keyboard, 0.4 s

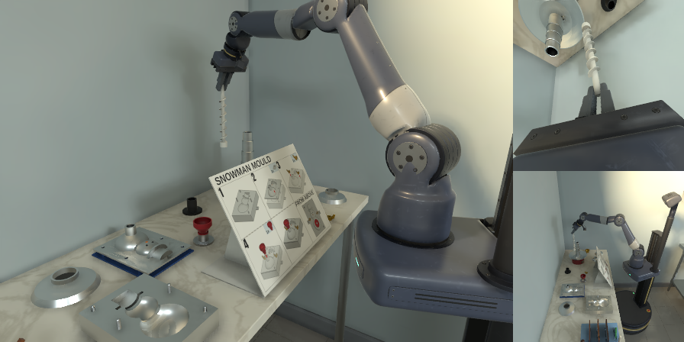R -119 61 1173, -36 82 44, -79 -1 -61, 10. Base. Camera 504, 0 29 96, 100 0 0

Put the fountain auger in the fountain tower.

> d49 r45 w17 e5 x10
